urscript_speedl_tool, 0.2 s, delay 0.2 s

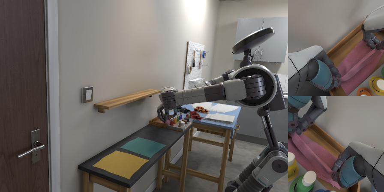R 300 607 2045, -3 100 0, -96 -3 27, 0, tips 23 52 151, 30 70 154, 6 66 152. L 214 570 1883, 20 97 -15, 77 -25 -59, 0, tips 20 -47 154, 29 -63 155, 5 -59 154. Base. Camera 1437, 1 19 98, 100 -6 0

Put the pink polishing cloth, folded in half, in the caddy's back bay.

speedl(in_tool([-0.008, 0.007, -0.053, -0.10, -0.01, 0.02]), a=5) # right
rq_move(255) # right
set_thumb([0.004, 0.006, -0.003]) # right
set_index([-0.003, -0.005, 0.002]) # right
set_middle([0.000, 0.000, 0.000]) # right
speedl(in_tool([0.000, 0.000, -0.025, 0.25, -0.01, 0.00]), a=5) # left
rq_move(255) # left
set_thumb([0.000, 0.000, 0.000]) # left
set_index([0.000, 0.000, 0.000]) # left
set_middle([0.000, 0.000, 0.000]) # left
set_base([0.000, 0.000, 0.00])
